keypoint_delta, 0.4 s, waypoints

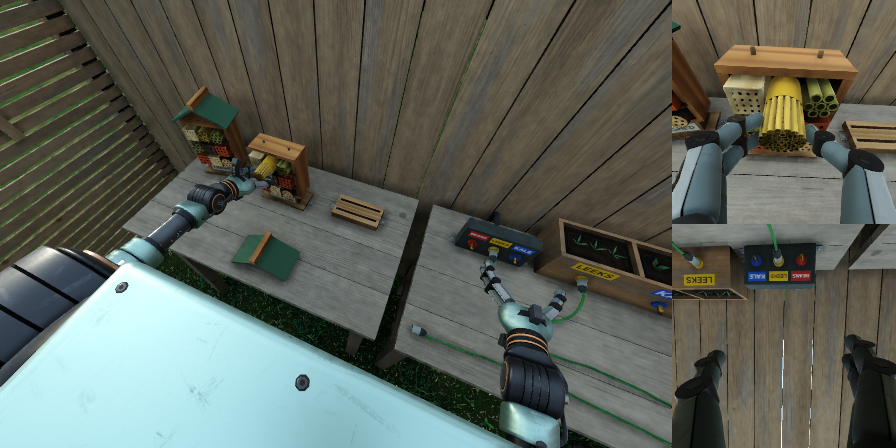R 414 544 214, 45 28 85, -89 7 45, 126, tips 0 -75 146, 12 74 147, -12 74 147. L -250 615 614, 34 46 82, 92 1 -39, 41, tips 0 29 145, 12 -30 147, -12 -29 146. Base. Camera 841, 0 83 56, 100 0 0

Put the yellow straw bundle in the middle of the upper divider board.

R500500500t500500500i500500500m500500500 L510502522486499505514500494t500476491i500520494m500519495 B500500500
